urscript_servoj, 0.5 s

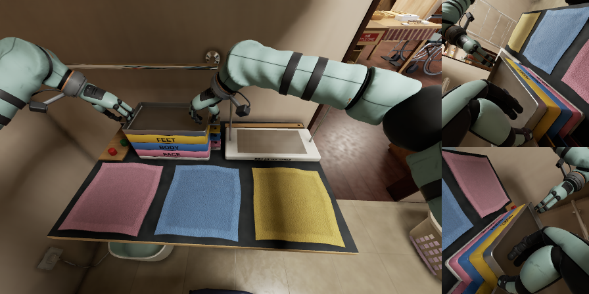R joints 109 36 -74 77 118 -62 -15, 604 73 164, 26 0 -96, 0 100 0, 24, tips 12 21 104, 18 58 105, 3 58 105. L joints 69 72 -29 78 142 -101 -43, 604 328 163, 26 0 -97, 1 100 0, 24, tips 12 -21 105, 18 -57 105, 3 -57 105. Torso joints 129. Base. Head 3 32. Camera 233 6 469, 66 4 -75, 5 -100 -1
servoj([1.9111, 0.6327, -1.2962, 1.3486, 2.0633, -1.0826, -0.2629]) # right
rq_move(178) # right
set_thumb([0.012, 0.021, 0.104]) # right
set_index([0.018, 0.058, 0.105]) # right
set_middle([0.003, 0.058, 0.105]) # right
servoj([1.2077, 1.2649, -0.5000, 1.3685, 2.4724, -1.7614, -0.7563]) # left
rq_move(180) # left
set_thumb([0.012, -0.021, 0.105]) # left
set_index([0.018, -0.057, 0.105]) # left
set_middle([0.003, -0.057, 0.105]) # left
set_torso([0.129])
set_base([0.000, 0.000, 0.0000])
set_head([0.0537, 0.5586])

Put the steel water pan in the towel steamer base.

servoj([1.8882, 0.6243, -1.2998, 1.3452, 2.0504, -1.0714, -0.2710]) # right
set_thumb([0.013, 0.021, 0.104]) # right
set_middle([0.004, 0.058, 0.105]) # right
servoj([1.1760, 1.2569, -0.4927, 1.3761, 2.4523, -1.7373, -0.7781]) # left
set_index([0.018, -0.058, 0.105]) # left
set_middle([0.004, -0.057, 0.105]) # left
set_base([0.000, 0.000, 0.0005])
set_head([0.0545, 0.5566])
